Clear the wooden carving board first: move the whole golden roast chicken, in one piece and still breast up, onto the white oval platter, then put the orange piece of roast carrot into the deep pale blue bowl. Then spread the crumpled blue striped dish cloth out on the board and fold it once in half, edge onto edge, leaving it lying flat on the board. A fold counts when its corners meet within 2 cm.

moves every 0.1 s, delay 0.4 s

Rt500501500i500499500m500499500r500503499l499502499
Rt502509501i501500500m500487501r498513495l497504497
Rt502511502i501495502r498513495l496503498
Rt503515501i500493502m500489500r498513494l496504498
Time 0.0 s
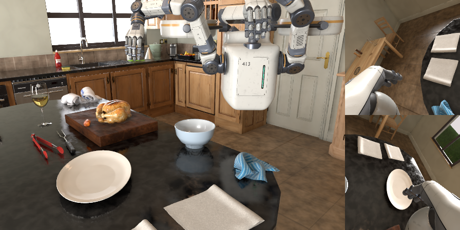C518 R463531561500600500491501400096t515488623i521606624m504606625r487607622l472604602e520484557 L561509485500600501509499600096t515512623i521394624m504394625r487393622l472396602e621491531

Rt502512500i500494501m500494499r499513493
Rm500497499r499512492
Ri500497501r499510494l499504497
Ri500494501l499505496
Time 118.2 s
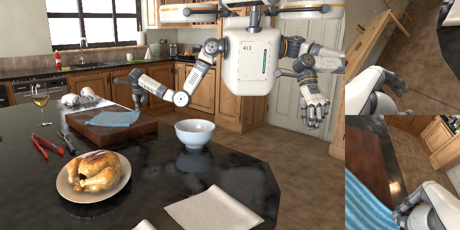C518 R449607617500600498502502600000t515541625i524546624m507550626r490543556l478542551e509583572 L617585483504600503498497600030t515476624i524430625m506430625r490460566l479461560e681540523

R476480486500493501500e482485487
R475480486500493500500
R475481486500493500500
R474482485501493501500
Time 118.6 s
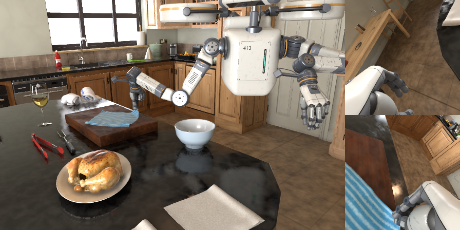C518 R444602614500600500495500600000t515541625i524546624m507550626r490543556l478542551e505580570 L617585483504600503498497600030t515476624i524430625m506430625r490460566l479461560e681540523

R473484484501493501500
R473485484502492501500
R473487484503492501500
R473488483503492501500
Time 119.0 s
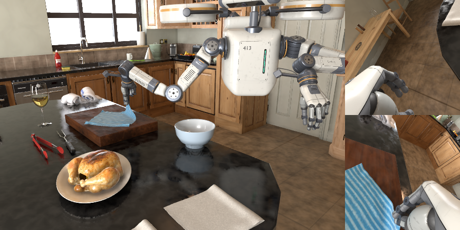C518 R431592607499600501483499599000t515542625i524546624m507550626r490543556l478542551e497573568 L617585483504600503498497600030t515476624i524430625m506430625r490460566l479461560e681540523

R473490480503492502500
R475494477502492502500
R478499473503492502500
R482504471503493502500
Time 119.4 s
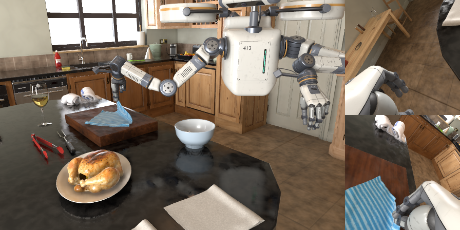C518 R421587601499600505473495596000t515542625i524546624m507550626r490543556l478542551e491566568 L617585483504600503498497600030t515476624i524430625m506430625r490460566l479461560e681540523

R489508469503495502500
R497511469504497502500
R508515471505501502500
R517516476505505501500
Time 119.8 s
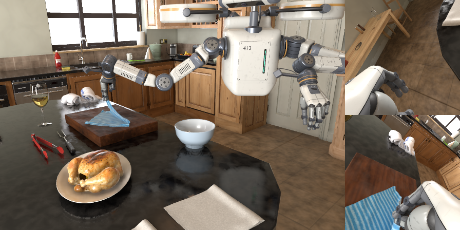C518 R411585590496599509462490592000t515542625i524546624m507550626r490543556l478542551e488561565 L617585483504600503498497600030t515476624i524430625m506430625r490460566l479461560e681540523

R523516480505507501500
R525516483505508501500
R528516486505509501500
R529515489505510501500
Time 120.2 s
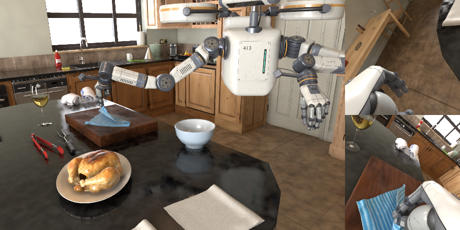C518 R412591577493598517463482591000t515542625i524547624m507550626r490543556l478542551e491563560 L617585483504600503498497600030t515476624i524430625m506430625r490460566l479461560e681540523

R527514493505509501500
R523512496505507501500
R515507498503504501500
R506503499501502500500
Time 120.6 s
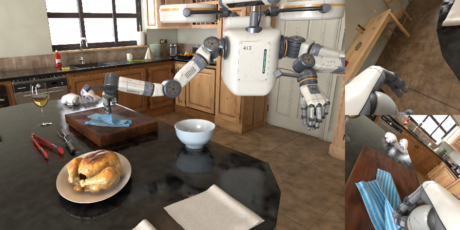C518 R422597571493597524473475593000t515542625i524546624m507550626r490543556l478542551e498570555 L617585483504600503498497600030t515476624i524430625m506430625r490460566l479461560e681540523

hold
hold
hold
hold
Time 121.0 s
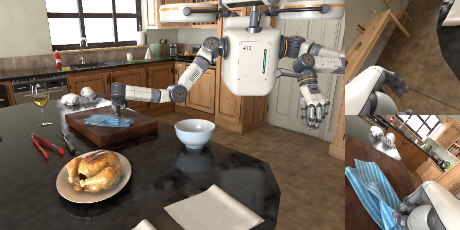C518 R431601569494595530482469593000t516544624i525548625m507546624r490543556l478542551e503573554 L617585483504600503498497600030t515476624i524430625m506430625r490460566l479461560e681540523

hold
R500499500
hold
hold
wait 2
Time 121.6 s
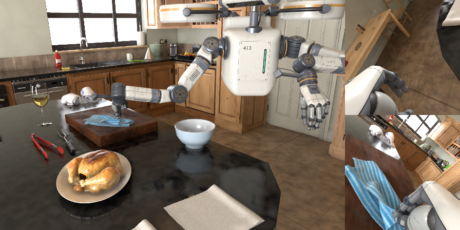C518 R431602569495595530482469594000t516544624i525548625m506545624r490543556l478542551e502573554 L617585483504600503498497600030t515476624i524430625m506430625r490460566l479461560e681540523

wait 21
R502501493499499500500e505499491
R505501485498497500500e510499484
R507502480498496500500e511500486
R507503479498496500500
R507503480498497500500
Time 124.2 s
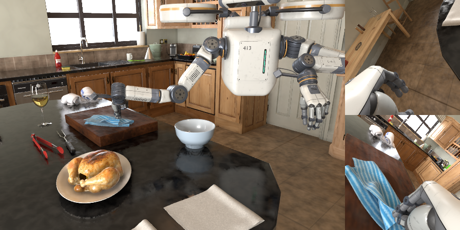C518 R431601568494595530482470594000t516544624i525548625m506545624r490543556l478542551e503573553 L616585483504600503498497600030t515476624i524430625m506430625r490460566l479461560e681540523

R508503481499498499500
R508503482499499499500t499499500i499500500m500504501e508498488
R507502485499499499500t500498500i499503501m499506501r500499504l501498503e509497486
R504501492r500498506l501498505e506497491
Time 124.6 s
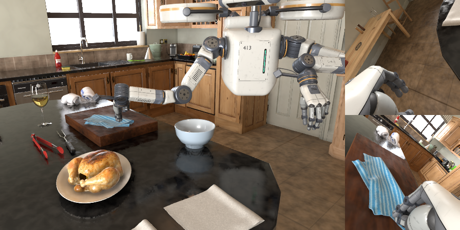C518 R434603559493596526477473593000t516544624i525548625m506545624r490543556l478542551e507573548 L616585483504600503498497600030t515476624i524430625m506430625r490460566l479461560e681540523

Rt500501499i499500500m499502501r500498507l501498506
R500500500t500503498i499498499m499500500r500499504l500499503
Rt501504499m500499500r500500501
R500500500500499500500t501504499r500501499l500500499
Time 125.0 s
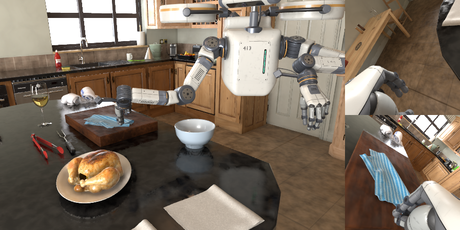C518 R437603553494597525475474593000t516542624i525551626m506550625r490541559l479540554e510572543 L617585483504600503498497600030t515476624i524430625m506430625r490460566l479461560e681540523

R497500502499494499500t501498500i501503500m500504500r500501500l501500500
R495500504498488498500t500488501i502511501m501512501r500500502l501500502
R493500505498485498500t500481501i501513500m501514501r500499503l500500502
R493500505498484498500t500483500i500516500m501516500r500499503l500500502
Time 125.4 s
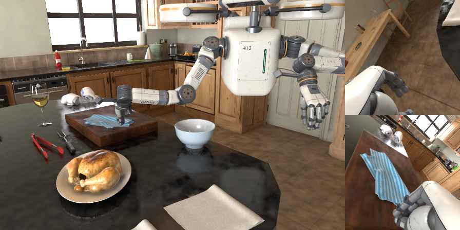C518 R437603553493597525473474593000t516543624i524551626m505550625r490541562l478539557e510572543 L617585483504600503498497600030t515476624i524430625m506430625r490460566l479461560e681540523

R492500506498483497500
R492500506497483497500t500497500i499506500
R492500505497483497500t499500501i499501500m500501500
R493500505498483497500t499500500
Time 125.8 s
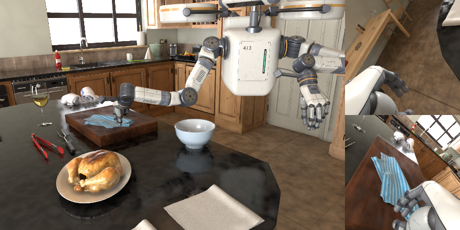C518 R434603555492598520452478585026t516526624i525566626m506566626r490540565l478539559e513576546 L617585483504600503498497600030t515476624i524430625m506430625r490460566l479461560e681540523

R492500505498483497500
R492500505498483497500
R492500506498484497500
R492500506497484497500
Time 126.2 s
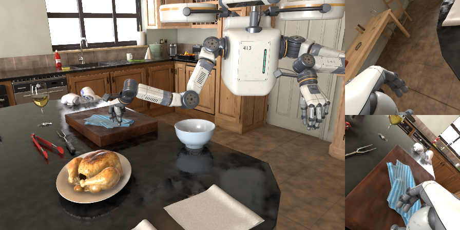C518 R431603557492599515433484572030t515524625i524569626m506569625r490540566l478539559e515579550 L617585483504600503498497600030t515476624i524430625m506430625r490460566l479461560e681540523

R492499505497483497500
R492499505498483497500
R492500505498483498500
R492500505497483498500
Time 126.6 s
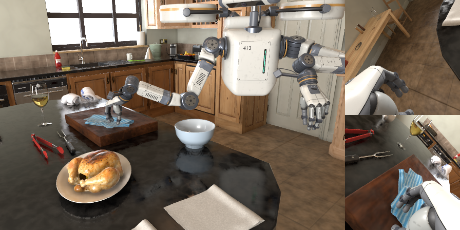C518 R427603559495599509414491551030t515524624i524569626m506569625r490540566l478539559e514581555 L617585483504600503498497600030t515476624i524430625m506430625r490460566l479461560e681540523

R492500505497483497500
R491499505498483497500
R492500505498483497500
R492500505498484497500
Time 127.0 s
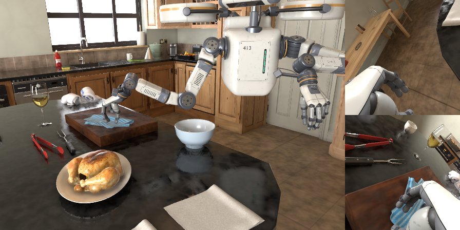C518 R424603561496600505405495530030t515524624i524569626m506569625r490540566l478539559e512582560 L617585483504600503498497600030t515476624i524430625m506430625r490460566l479461560e681540523

R493500505498485498500
R494499504498487498500
R496499502498492499500
hold
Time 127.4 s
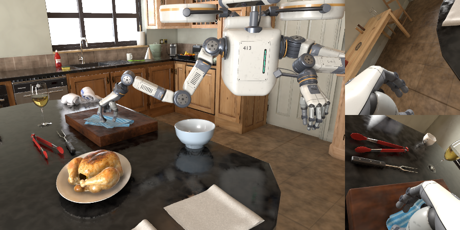C518 R420603563501600502400501502030t515524624i524569626m506569625r490540566l478539559e507580566 L617585483504600503498497600030t515476624i524430625m506430625r490460566l479461560e681540523

hold
hold
hold
R501507501
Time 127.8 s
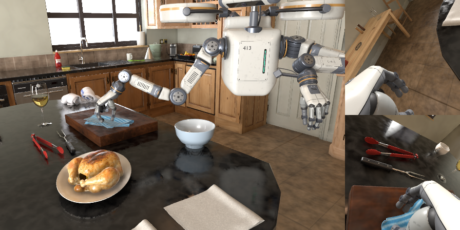C518 R419603564502600500400502492030t515524624i524569626m506569625r490540566l478539559e504579569 L617585483504600503498497600030t515476624i524430625m506430625r490460566l479461560e681540523

R502514501
R501516501
R501515501500501500500
R501513501
R500510500
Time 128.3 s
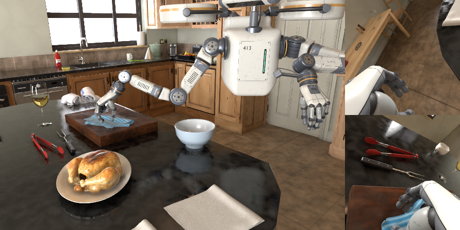C518 R419605564502600500400502493030t515524624i524569626m506569625r490540566l478539559e505580569 L617585483504600503498497600030t515476624i524430625m506430625r490460566l479461560e681540523

R500507500
R501506500
R501506500501500498500i500502500m500502500
hold
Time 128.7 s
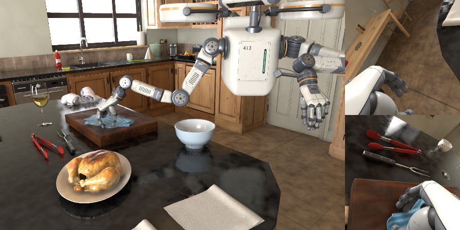C518 R419611564502600500400502493030t515524624i524568626m506568625r490540566l478539559e507581569 L617585483504600503498497600030t515476624i524430625m506430625r490460566l479461560e681540523

Rt500501501m500502501
Rt500504501i500497501m500497501
Rt500504500
Rt500506500i500495500m500495500
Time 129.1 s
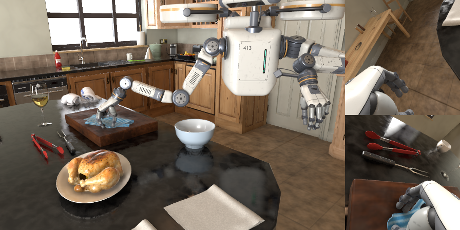C518 R419611564501600500400501494030t515524624i524568625m506568625r490540566l478539559e507581569 L617585483504600503498497600030t515476624i524430625m506430625r490460566l479461560e681540523

Rt500507500i500493500m500494500
Rt500505500i499493500m500495500
Rt500506500i499492500m500495500
Rt500506500i499490499m500494500
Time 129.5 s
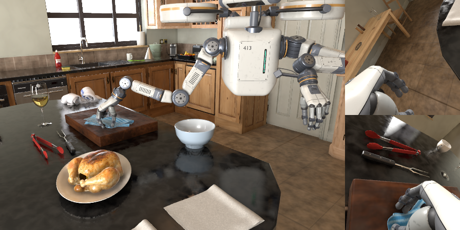C518 R418611564501600500400501494024t515527625i524566626m506566626r490540566l478539559e506581569 L617585483504600503498497600030t515476624i524430625m506430625r490460566l479461560e681540523

Ri499489499m500494500
Rt500506500i500490499m500494500
Rt500506500i500490499m500494500
Rt500506500i500490498m500494500
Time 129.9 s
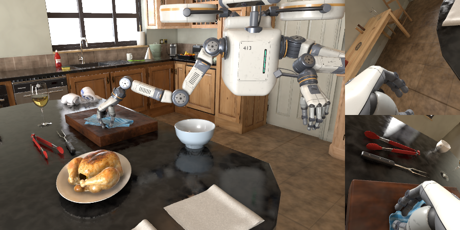C518 R418610565501600500400501494012t515534625i524562627m506559626r490540566l478539559e506581569 L617585483504600503498497600030t515476624i524430625m506430625r490460566l479461560e681540523

Rt500508500m500494500
Rt500505499i499497499m500498499
Rt501512496i497493498m499494497r500500499
Rt501522492i495489496m499488495r500500497l501500497
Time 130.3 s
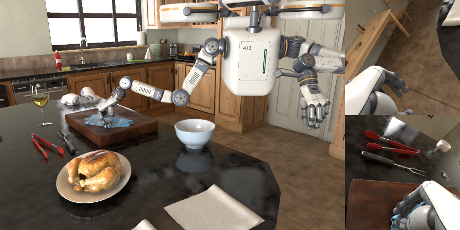C518 R419610565501600500400501494000t515540625i525551626m506552626r490540566l478539559e506581569 L617585483504600503498497600030t515476624i524430625m506430625r490460566l479461560e681540523

Rt502528489i495486494m499485493
R502507500r500500497
Rr500500497l501500498
Ri494490495l501500498
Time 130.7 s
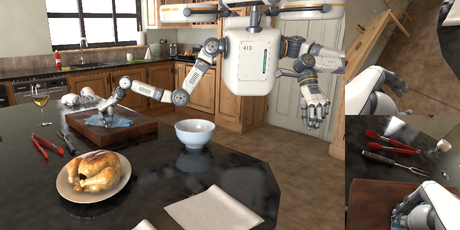C518 R419610565502600500400502494000t515540626i524549625m507551626r490540564l479539558e506581569 L617585483504600503498497600030t515476624i524430625m506430625r490460566l479461560e681540523

Rr500500497l500500498
Rr500500497l500500498
Rl500500498
R501502500i495488495r500501498l500501498
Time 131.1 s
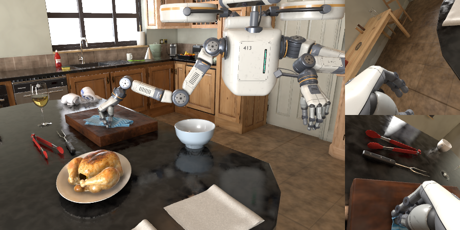C518 R419611564502600500400502494000t514542625i526548625m502549626r490540561l479539555e506581569 L617585483504600503498497600030t515476624i524430625m506430625r490460566l479461560e681540523

R501498499r500501498
R502494498500498500500l500501499
R503490497500496500500i494490496r500501499l500501499
R504490496500493500500
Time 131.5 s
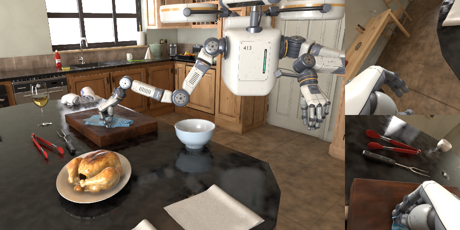C518 R419611564502600501400502494000t514543625i526549625m502549626r490540558l479540553e506581569 L617585483504600503498497600030t515476624i524430625m506430625r490460566l479461560e681540523

R503492496500492500500r499501499l500501499
R502495497500495500500r499501499
R501498499
Rr500502499
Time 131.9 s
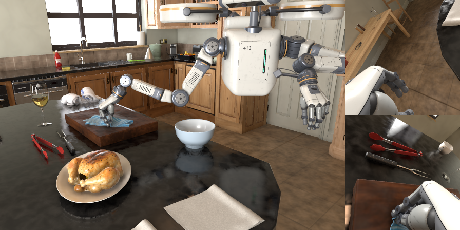C518 R421607563503600501401503488000t514543625i526547625m502549626r490541557l478541552e506581569 L617585483504600503498497600030t515476624i524430625m506430625r490460566l479461560e681540523

hold
R501500500500499500500
R505500497500496500500
R509500494500492500500
R511499492499490500500
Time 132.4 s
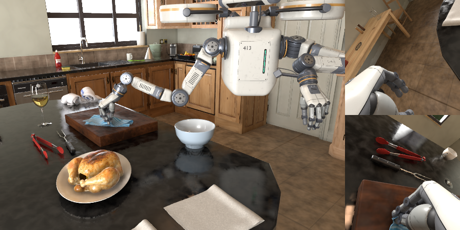C518 R421606562503600501401503483000t514543625i526547625m502549626r490543556l478542551e506581570 L617585483504600503498497600030t515476624i524430625m506430625r490460566l479461560e681540523

R512499492499490500500
R512499493500490500500
R511500493500491500500
R506500496500494500500
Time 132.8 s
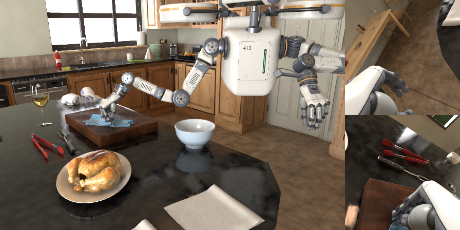C518 R424606560503600501404503473000t514543625i526547625m502549626r490543556l478542551e508582570 L617585483504600503498497600030t515476624i524430625m506430625r490460566l479461560e681540523

hold
R500500500
hold
R500499500
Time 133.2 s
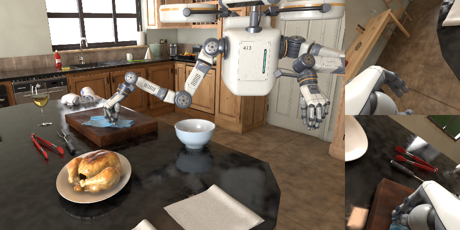C518 R429606558502600501408502461000t514543625i525547625m502549626r490543556l478542551e510584571 L617585483504600503498497600030t515476624i524430625m506430625r490460566l479461560e681540523

R502496504
R504493508500499500500
R505491511500498500500
R505491511500497500500
R505491511500497500500
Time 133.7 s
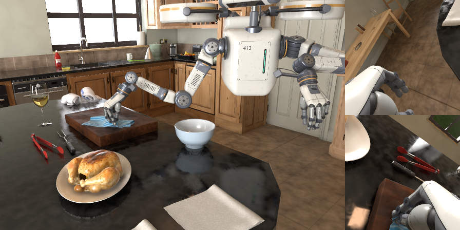C518 R429605558502600501408503461000t514543625i525547625m502549626r490543556l478542551e510584572 L616585483504600503498497600030t515476624i524430625m506430625r490460566l479461560e681540523

R506491511500497500500
R507493512500497500500
R508495512500496500500
R509496512500495500500
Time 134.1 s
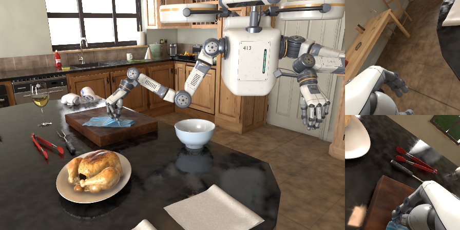C518 R431601563502600501409502458000t514543625i525547625m502549626r490543556l478542551e510584574 L617585483504600503498497600030t515476624i524430625m506430625r490460566l479461560e681540523

R510497512500494499500
R509498511500494500500
R508498509500495500500
R505499506
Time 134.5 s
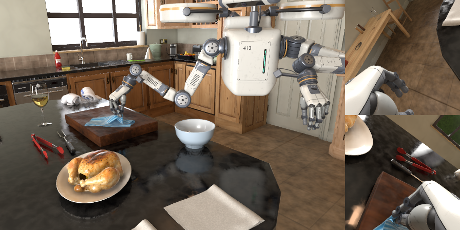C518 R435598568502600501412502453000t514543625i525547625m502549626r490543556l478542551e510584577 L617585483504600503498497600030t515476624i524430625m506430625r490460566l479461560e681540523

hold
R500500500
hold
R500499501
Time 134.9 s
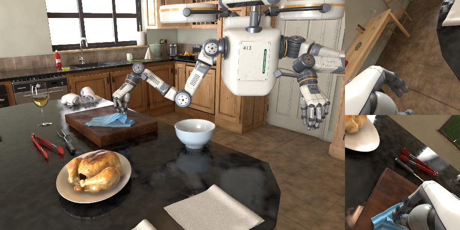C518 R438597572502600501416502447000t514543625i525547625m502549626r490543556l478542551e511585580 L617585483504600503498497600030t515476624i524430625m506430625r490460566l479461560e681540523

R498495504499499502500
R495491509498498505500
R494489511497498506500
R494489512497498505500
R494489512497498504500
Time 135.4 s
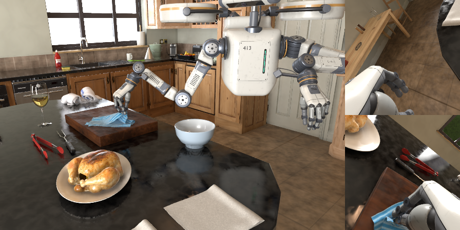C518 R438597573501600501416501446000t514543625i525547625m502549626r490543556l478542551e511585581 L617585483504600503498497600030t515476624i524430625m506430625r490460566l479461560e681540523

R495490512498498504500
R496491512498498503500
R497492513498498503500
R497492512498498503500
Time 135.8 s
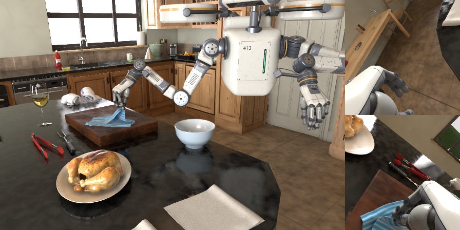C518 R435592578493600496418492444000t514543625i525547625m502549626r490543556l478542551e509583583 L617585483504600503498497600030t515476624i524430625m506430625r490460566l479461560e681540523

R497493511499498502500
R498496507
hold
hold
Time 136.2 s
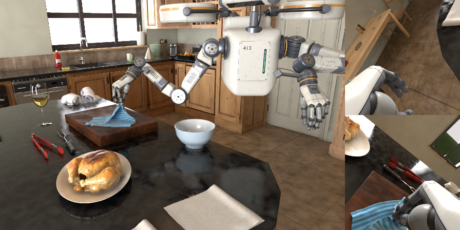C518 R433588583489599493420487442000t514543625i525547625m502549626r490543556l478542551e507582586 L617585483504600503498497600030t515476624i524430625m506430625r490460566l479461560e681540523

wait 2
R502504502500496500500
R505507504499493500500
R507509505499493500500
R507509505500493500500
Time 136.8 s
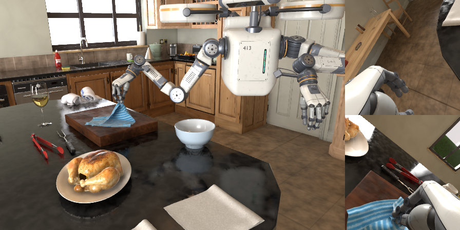C518 R433587585488599493421486440000t514543625i525547625m502549626r490543556l478542551e506581587 L617585483504600503498497600030t515476624i524430625m506430625r490460566l479461560e681540523

R506509505501492500500
R506509505500492500500
R506509505500493500500
R506508504500493500500e505501509
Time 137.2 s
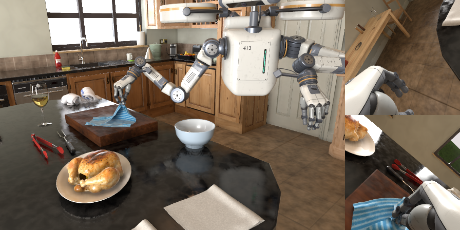C518 R435591587489599491428486432000t514543625i525547625m502549626r490543556l478542551e507582589 L617585483504600503498497600030t515476624i524430625m506430625r490460566l479461560e681540523

R504505503
hold
hold
hold
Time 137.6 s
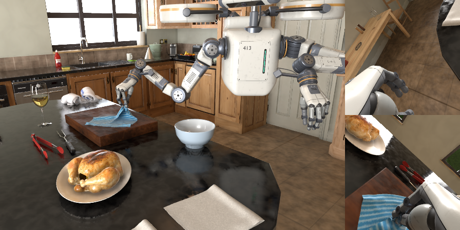C518 R438594588490599490435486425000t514543625i525547625m502549626r490543556l478542551e509582592 L617585483504600503498497600030t515476624i524430625m506430625r490460566l479461560e681540523

R502504494500499500500
R505508489501498499500
R506510487501497499500
R506510486500497499500
R505508486501497499500
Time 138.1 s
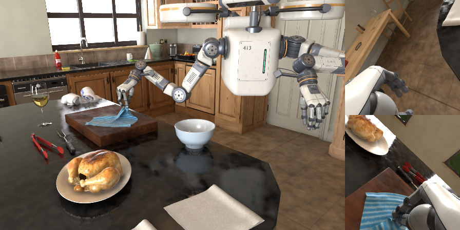C518 R438596588490599490437486424000t514543625i525547625m502549626r490543556l478542551e510583592 L617585483504600503498497600030t515476624i524430625m506430625r490460566l479461560e681540523

R505508485
R504507485501498499500
R504507486501498499500
R503506486502498499500
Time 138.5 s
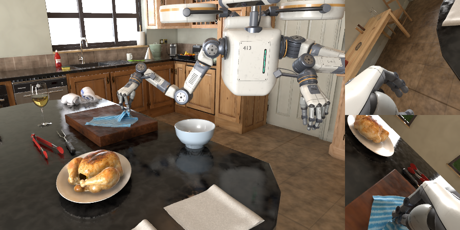C518 R441599583492599490439488422000t514543625i525547625m502549626r490543556l478542551e512585590 L617585483504600503498497600030t515476624i524430625m506430625r490460566l479461560e681540523

R503506485502498498500
R503506486501498498500
R502506488501498499500
R501506489502498499500
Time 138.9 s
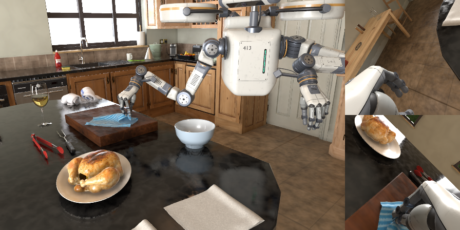C518 R443603576494600493441490420000t514543625i525547625m502549626r490543556l478542551e515586587 L617585483504600503498497600030t515476624i524430625m506430625r490460566l479461560e681540523

R501506489502498498500
R501506489502498498500
R500505490502498499500
R500503494
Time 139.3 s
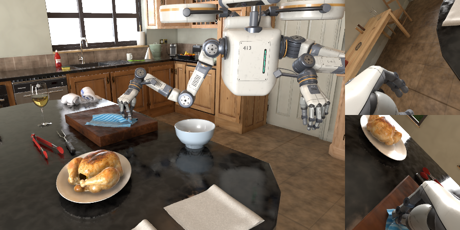C518 R444605570497600496444494417000t514543625i525547625m502549626r490543556l478542551e515587585 L617585483504600503498497600030t515476624i524430625m506430625r490460566l479461560e681540523

hold
hold
hold
R500501499
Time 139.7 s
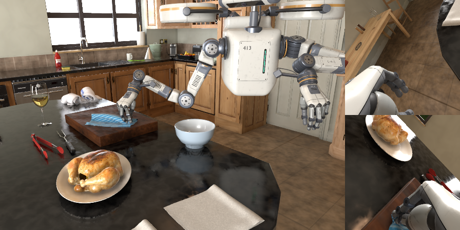C518 R444608566499600498446498416000t514543625i525547625m502549626r490543556l478542551e515587584 L617585483504600503498497600030t515476624i524430625m506430625r490460566l479461560e681540523

R500502498
R500502497
hold
hold
hold
